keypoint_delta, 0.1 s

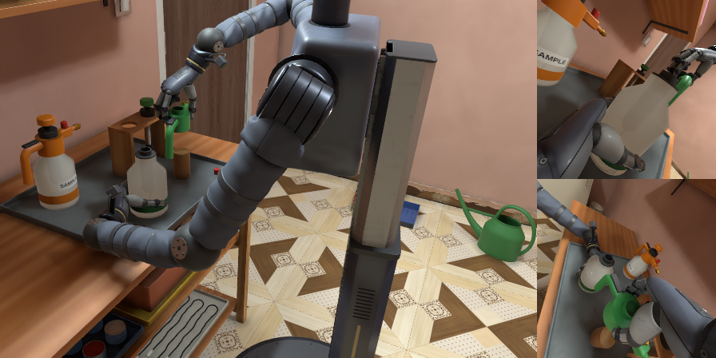R -219 519 1253, -1 100 0, -85 0 -53, 57, tips 16 12 125, 23 83 125, 6 83 125, -9 40 58, -21 39 53. L -271 682 1107, 71 21 67, 65 15 -74, 95, tips 15 4 125, 21 -111 119, 4 -102 126, -12 -102 123, -28 -105 101. Base. Camera 1558, 3 49 87, 100 -6 0

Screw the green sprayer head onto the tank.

R491489443486500497519501502t502541488i498479496m501479494r499501498l500501498 L500502500490498511510502488t498466501i500508503m500525499r500505501l500500500 B500500500
